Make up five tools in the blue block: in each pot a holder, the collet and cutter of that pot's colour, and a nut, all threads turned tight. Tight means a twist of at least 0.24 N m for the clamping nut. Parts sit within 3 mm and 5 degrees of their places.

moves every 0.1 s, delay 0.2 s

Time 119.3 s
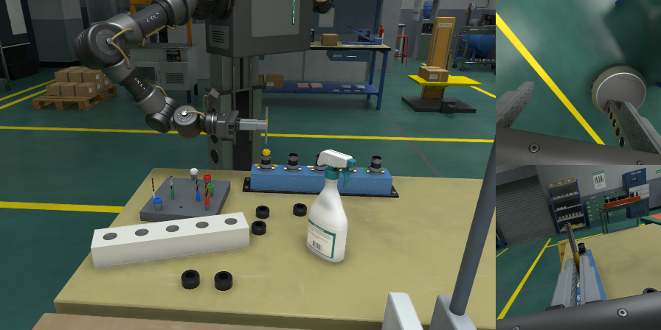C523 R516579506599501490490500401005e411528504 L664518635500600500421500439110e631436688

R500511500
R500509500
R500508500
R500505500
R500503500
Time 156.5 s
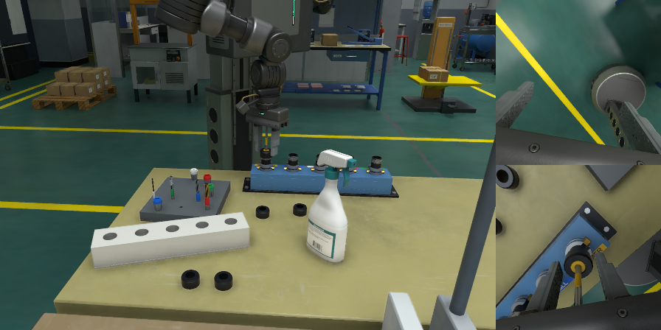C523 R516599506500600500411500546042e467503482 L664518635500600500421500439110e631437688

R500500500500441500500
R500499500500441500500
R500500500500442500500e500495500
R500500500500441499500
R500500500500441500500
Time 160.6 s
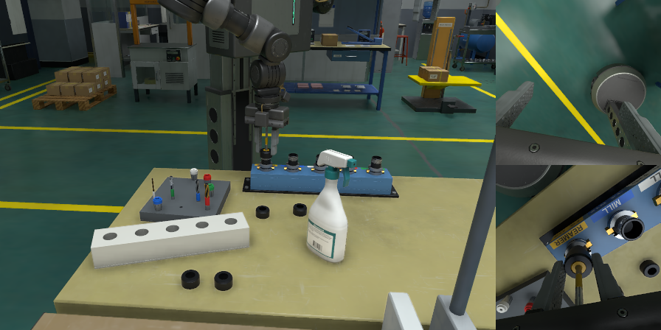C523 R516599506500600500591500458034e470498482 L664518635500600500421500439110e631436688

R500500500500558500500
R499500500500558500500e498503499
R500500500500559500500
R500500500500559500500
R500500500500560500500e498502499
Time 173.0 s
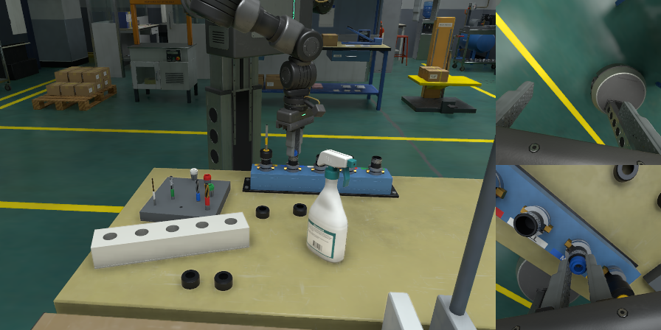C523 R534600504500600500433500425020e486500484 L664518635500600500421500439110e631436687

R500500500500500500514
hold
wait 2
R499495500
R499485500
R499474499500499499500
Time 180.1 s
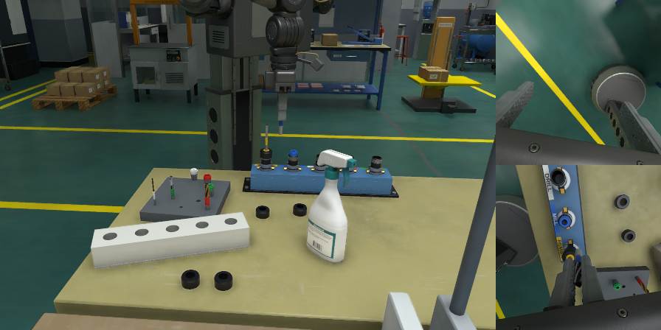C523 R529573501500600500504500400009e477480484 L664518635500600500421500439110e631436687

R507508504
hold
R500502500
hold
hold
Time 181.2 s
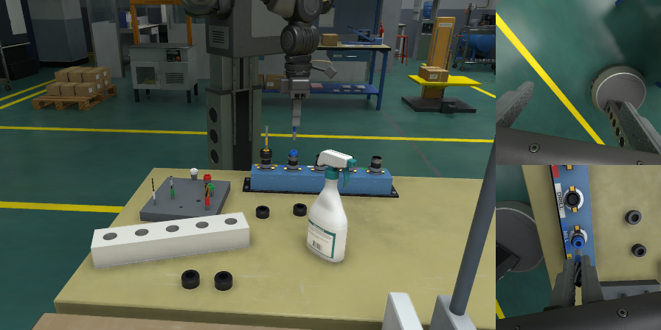C523 R535580504500600500504500400009e483485484 L664518635500600500421500439110e631436687

R500517500499500500500
R499514500
R499514500
R500516500
R500518500
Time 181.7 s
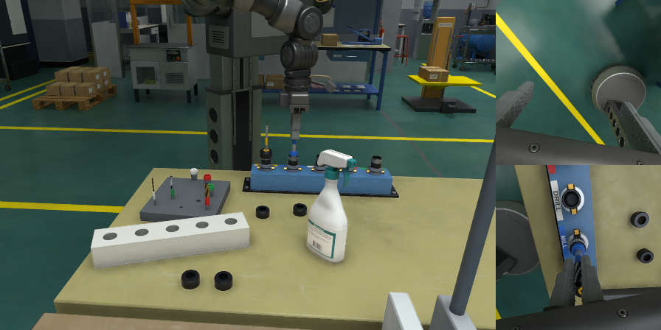C523 R534589504500600500504500400009e485491484 L664518635500600500421500439110e631436688

R500515500
R500509500
R500504500
hold
hold
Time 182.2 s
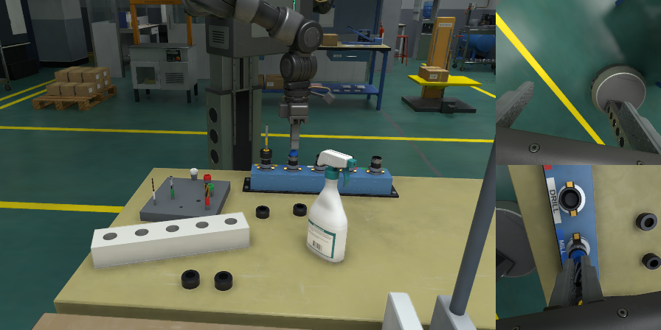C523 R535595504500600499504499400009e486496484 L664518635500600500421500439110e631436687

hold
R499502499501500500517
hold
hold
R500501500
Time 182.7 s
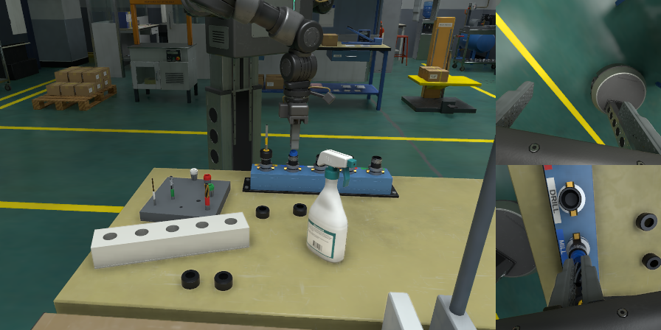C523 R534595504500600500504500400019e485496484 L664519635500600500421500439110e631436687

R500498500e502496501
R500490501e501490501
R500481500
R500471500
R499465498500499500500
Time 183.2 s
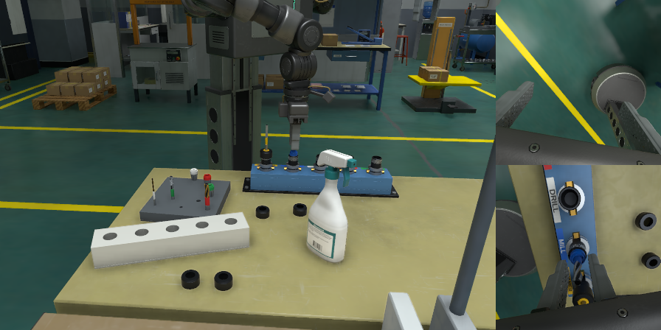C523 R534592504500600500504500400026e485493484 L664518635500600500421500439110e631436687

R493466487500496500500
R485475475500493500522
R478494463500489501500
R475514458500485501500
R475530458500483500500e477516496
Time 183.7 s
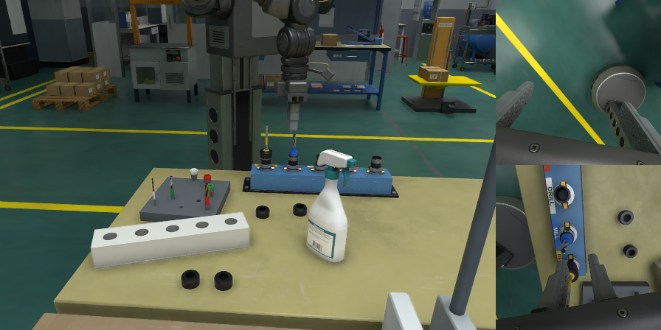C523 R530579496500600500513500401029e476484483 L664519635500600500421500439110e631436687

R477539461500483500500e482520496
R480542465500483500500e488522497
R481543467499483500500e493523498
R482542468499483500500e494526498
R483539470499483500500e494529499 Le500499500
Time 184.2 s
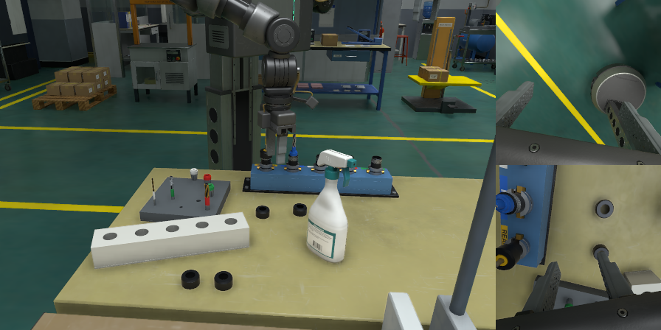C523 R518598476499600500541501409048e468494482 L664519635500600500421500439110e631436688

R486535477500483500500e496526501
R491529485500483499500
R496520492500487499500
R498514497499492500500
hold
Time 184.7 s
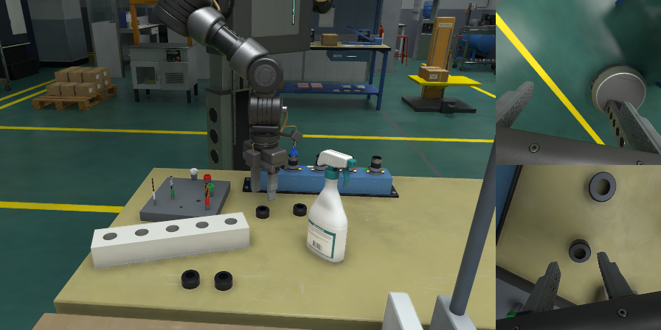C523 R512614466500600500565500424048e467505482 L664518634500600500421500439110e631436688

hold
R500500500500500500500
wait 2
R500504500
R500510500
R500517501
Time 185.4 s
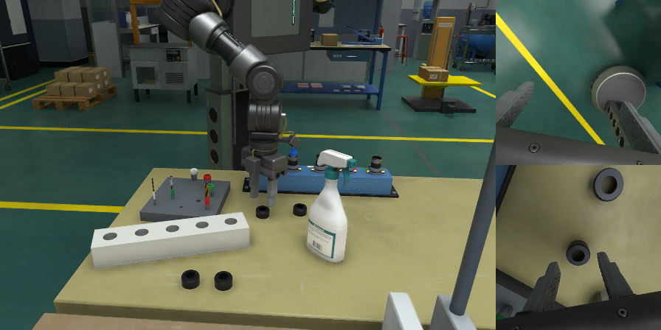C523 R512615466500600500567500426048e468506482 L664518635500600500421500439110e631436688

R500520500
R500518500
R500512500
hold
R500501500
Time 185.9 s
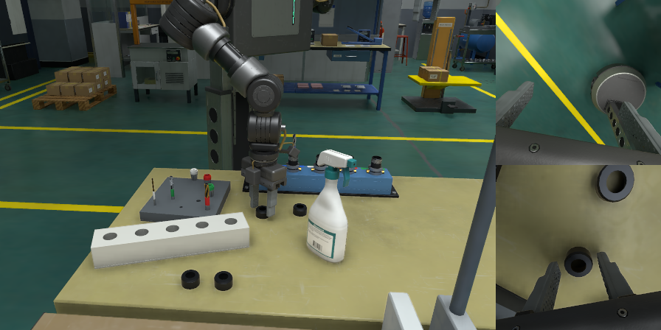C523 R512624466499600500567500426048e470512483 L664518635500600500421500439110e631436688

hold
R500500500500500499477
R500500500
hold
hold
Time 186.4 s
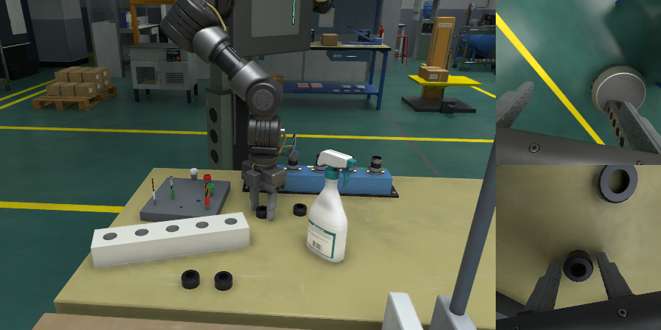C523 R512624466500600500567500426039e470513483 L664518635500600500421500439110e631436688

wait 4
R500489500
R500477501500499500500
R502466503500495500500
R505461508501490501500
R509458516501485501500
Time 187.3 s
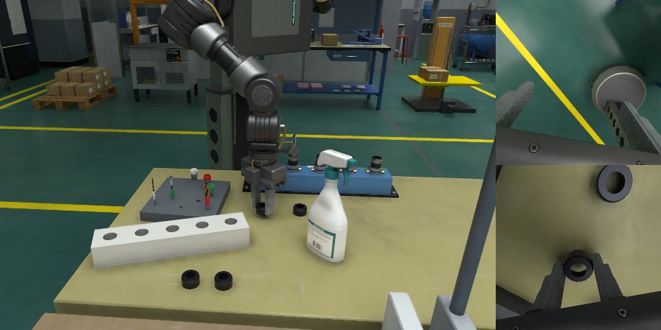C523 R512619466501600500568499427034e468507482 L664518634500600500421500439110e631436687

R514457524500480500500
R517459530500478500500
R518460532500477500500
R519461533501477500500
R519462533501478500500e514471504
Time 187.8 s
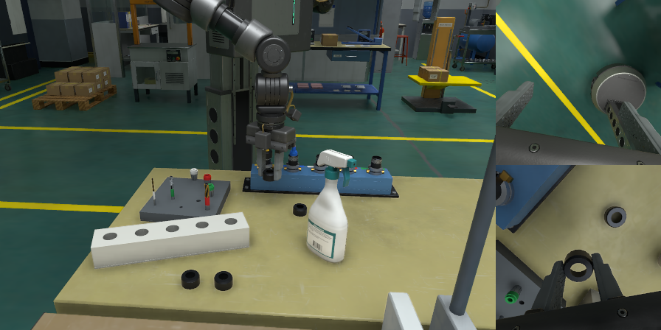C523 R518598476500600500587500450034e468493482 L664518635500600500421500439110e631436687

R519463533500478501500e520470506
R520464534500477501500
R520473535500477500500
R520484535501478500500
R517496530501478500500
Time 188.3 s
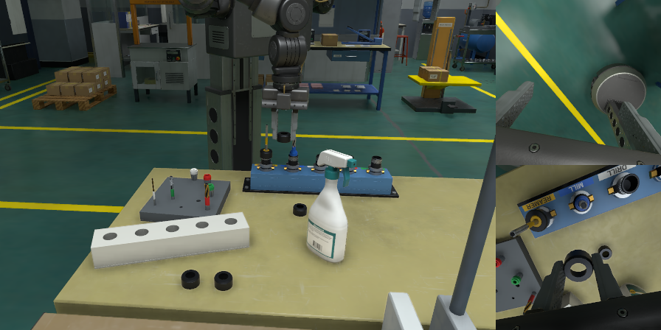C523 R528580493500600500599500488034e477479484 L664518635500600500421500439110e631436687

R513504522501479500500
R507509512500484500500
R503508505500490500500
R500505501
hold
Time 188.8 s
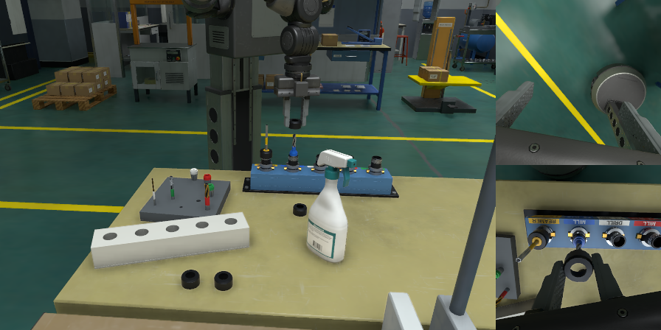C523 R534580504500600500598500522034e485479486 L664519635500600500421500439110e631436687

R500500500
hold
hold
R500504501500499500500
R499509500
R499518500
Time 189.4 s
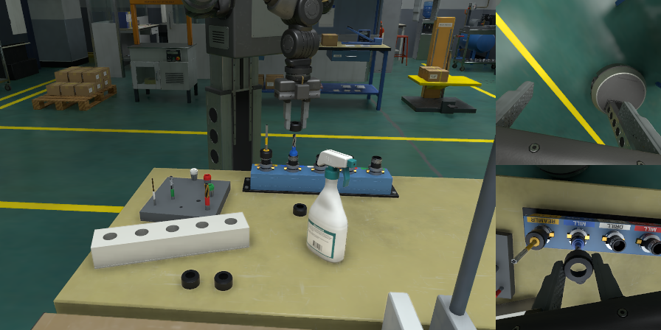C523 R535581504500600500597500523034e486480486 L664518635500600500421500439110e631436687

R500525500
R500530500e506520498
R500530499e507519499
R500525500
R500520501
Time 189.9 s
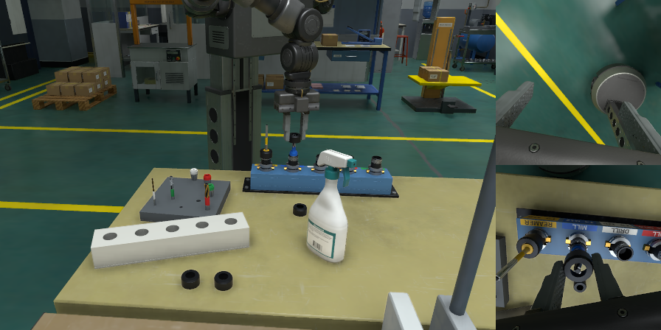C523 R534592504500600500597500524034e488489485 L664519635500600500421500439110e631436687

R500513500
R500509500
hold
hold
R500502500500500500500
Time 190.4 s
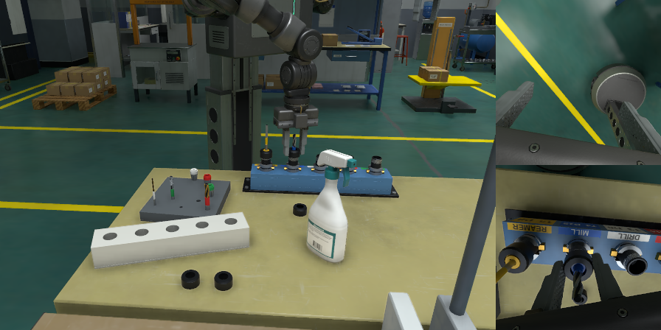C523 R534600504500600500597500524034e490494485 L664518635500600500421500439110e631436687

hold
hold
R500502500500522500500
R500502500500545500500
R500502500500558500500
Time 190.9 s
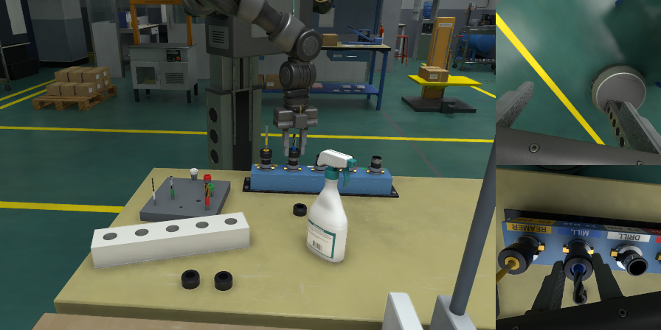C523 R534600504500600500599500515034e489494485 L664518635500600500421500439110e631436687

R500502500500559500500
R500502500500559500500e496507498
R500502500501559500500
R500502500500559500500
R500502500500559500500
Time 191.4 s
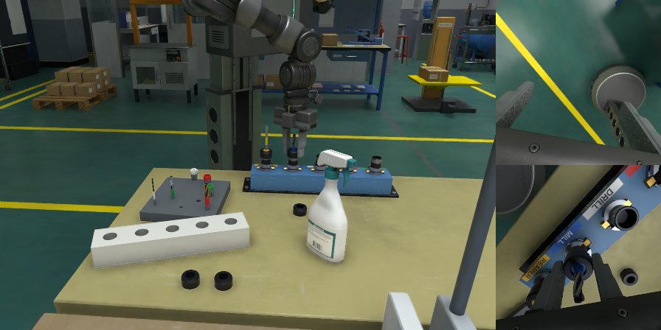C523 R534600504500600500566500425034e487498484 L664518635500600500421500439110e631436688

R500502500501559500500
R500502500500559499500e496506499
R500502500500559499500
R500502500500559500500
R500502500501560500500
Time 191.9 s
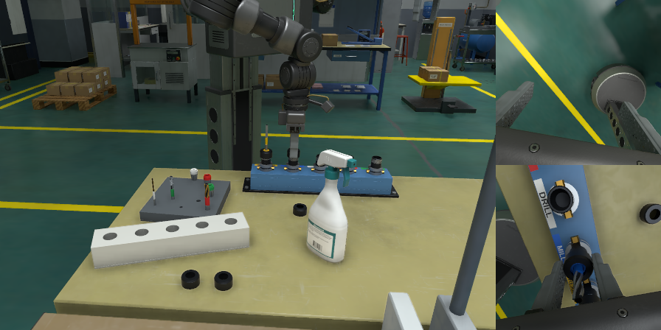C523 R534600505500600500472500404034e485502484 L664519635500600500421500439110e631436687

R500502500500559500500
R500502500500559500500
R500502500500559499500e497507500
R500502500500559499500e499501500
R500502500500559499500e501496500
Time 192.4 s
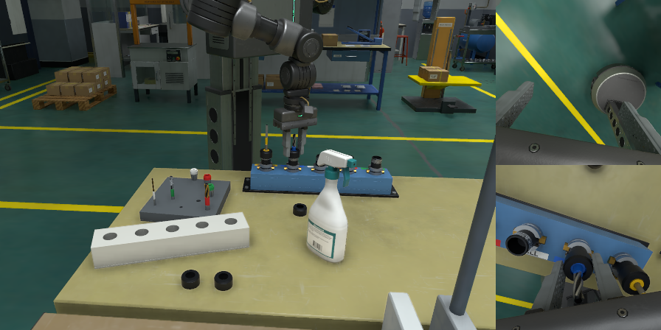C523 R534600505500600500403500474034e484506484 L664518635500600500421500439110e631436687

R500502500500559500500
R500502500500560500500
R500502500500559499500e498505500
R500502500500559499500e501496500
R500502500500559499500
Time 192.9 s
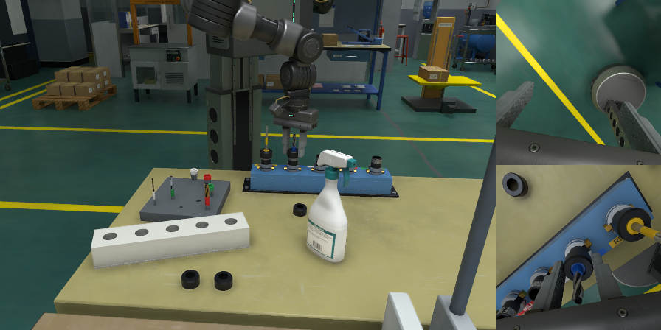C523 R534600505500600500427500568034e484506484 L664518635500600500421500439110e631436687

R500502500500559500500
R500502500500559500500e499504500
R500502500500559499500e501496500
R500502500500559500500
R500502500500557500500
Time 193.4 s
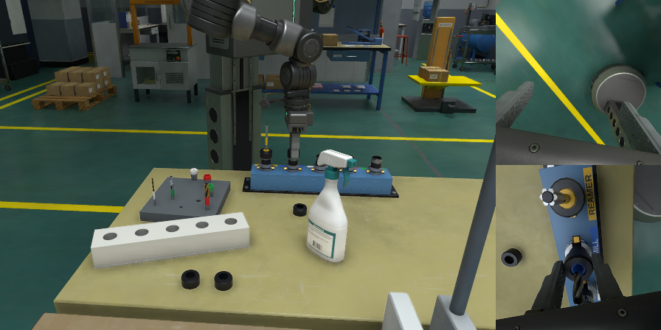C523 R534600504500600500519500598034e484506484 L664518635500600500421500439110e631436687

R500502500500546500500e498506500
R500502500500533500510
R500502500500517500508
hold
hold
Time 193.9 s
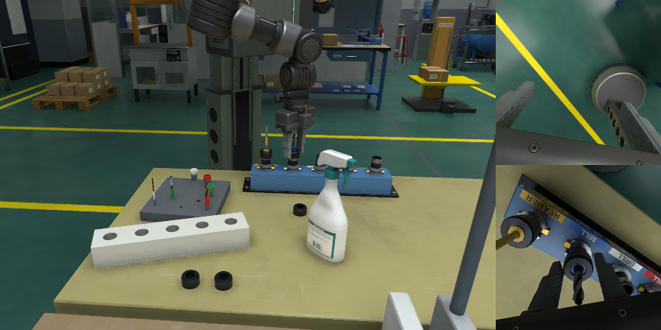C523 R535601504500600500577500563044e483507484 L664518635500600500421500439110e631436688

hold
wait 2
R500500500500478500500
R500499500500455500500
R500499500500442500500e503491500
R499499500500441500500
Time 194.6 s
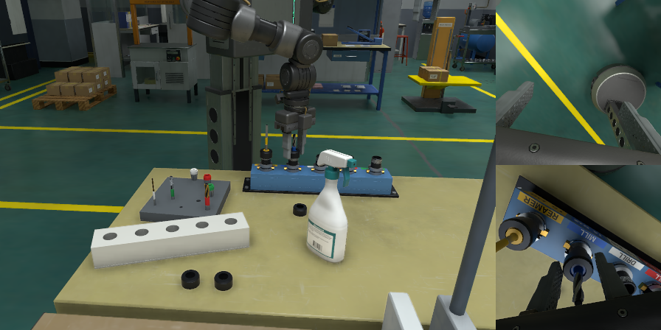C523 R535601504500600500565500576042e483507484 L664518635500600500421500439110e631436688

R500499500500441500500
R500499500500441500500e505491500
R500499500500441500500 Le499501500
R500499500500441500500
R500498500500441500500
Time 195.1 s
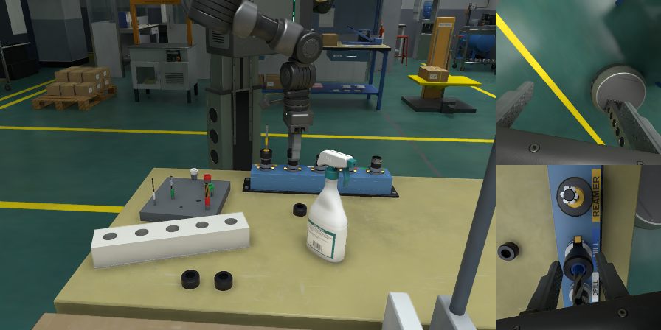C523 R535600504500600500469500595042e485502484 L664519635500600500421500439110e631437687

R499501500500441500500
R500499500500441500500
R499500500500441500500e504492501
R499500500500441500500
R500499500500441499500
